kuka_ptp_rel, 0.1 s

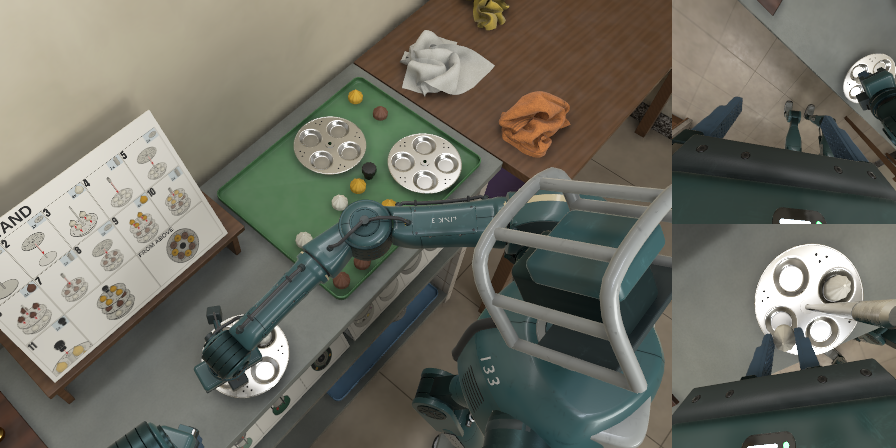R joints 85 -11 -103 49 80 -81 104, 547 66 79, 18 -16 -97, -65 -76 0, 29. L joints 112 52 -96 86 103 -101 35, 495 308 303, 0 0 -100, 0 -100 0, 110. Torso joints 398. Base. Camera 232 401 1292, 15 -49 -86, -96 -28 -1

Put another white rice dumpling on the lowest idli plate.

R: PTP_REL {A1 -0.87, A2 -0.41, A3 -0.08, A4 -1.67, A5 -0.41, A6 0.67, A7 -0.45}
R: GRIP(28.4)
